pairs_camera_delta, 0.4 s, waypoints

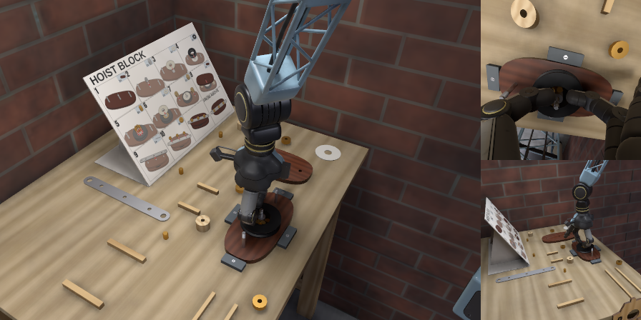R 34 112 891, -2 77 63, 34 -59 73, 15, tips 0 -20 158, 30 120 161, 0 18 160, -30 125 157. Camera 688, 2 -78 -63

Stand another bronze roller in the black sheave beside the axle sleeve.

position x=-36 y=-11 z=-21 rotation rx=-0.1 ry=+6.0 rz=+5.0 grip=+2 thumb thumb_x=+0 thumb_y=-1 thumb_z=+0 index index_x=+0 index_y=+4 index_z=-4 middle middle_x=+0 middle_y=+1 middle_z=+0 ring ring_x=+0 ring_y=+0 ring_z=+0
